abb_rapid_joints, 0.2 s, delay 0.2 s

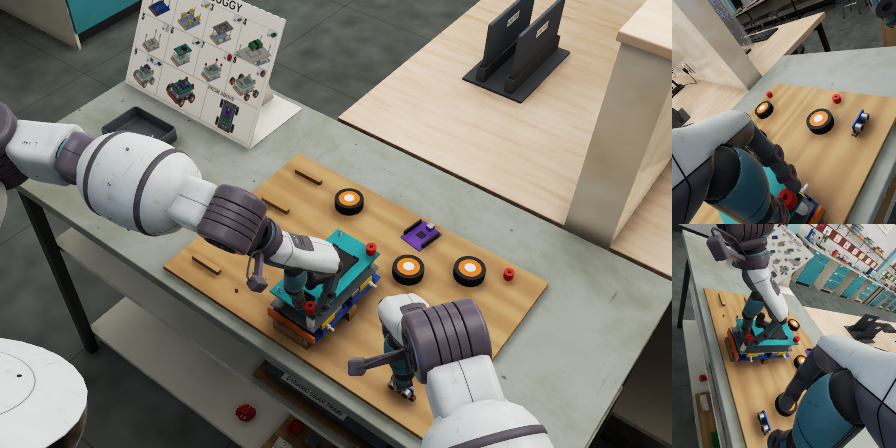R joints 149 72 -83 122 103 -72 9, 632 -249 990, 0 0 -100, 72 69 0, 13, tips 21 34 153, 23 81 155, 8 54 93. L joints 146 37 -93 117 75 -69 57, 703 -30 890, -3 1 -100, -88 48 3, 0, tips 9 -43 154, 36 -65 155, 9 -56 87. Torso joints 197. Base. Camera 111 -545 1905, 54 42 -72, 61 -79 0
T_ROB_R: MoveAbsJ [149.4,72.3,-82.5,122.0,103.4,-71.8,9.4], vmax, fine, tool0;
T_ROB_R: g_MoveTo 13.0;
T_ROB_R: Set_thumb [21.4,34.3,152.9];
T_ROB_R: Set_index [23.2,81.4,155.2];
T_ROB_R: Set_middle [8.1,53.9,92.5];
T_ROB_L: MoveAbsJ [146.1,36.9,-93.1,117.4,75.4,-68.6,56.9], vmax, fine, tool0;
T_ROB_L: g_MoveTo 0.0;
T_ROB_L: Set_thumb [8.8,-42.9,154.3];
T_ROB_L: Set_index [36.2,-64.9,155.3];
T_ROB_L: Set_middle [8.8,-55.6,86.9];
Set_torso [196.7];
Set_base [0.0,0.0,0.0];

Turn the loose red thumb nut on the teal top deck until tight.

T_ROB_R: g_MoveTo 12.9;
T_ROB_R: Set_thumb [21.5,34.3,152.9];
T_ROB_R: Set_index [23.1,81.2,155.2];
T_ROB_R: Set_middle [8.1,54.0,92.7];
T_ROB_L: MoveAbsJ [146.0,36.9,-93.1,117.4,75.4,-68.6,56.9], vmax, fine, tool0;
T_ROB_L: g_MoveTo 9.5;
T_ROB_L: Set_thumb [15.2,-33.3,154.2];
T_ROB_L: Set_index [28.9,-75.1,155.2];
T_ROB_L: Set_middle [8.8,-55.6,86.7];
Set_base [0.0,-0.1,0.0];
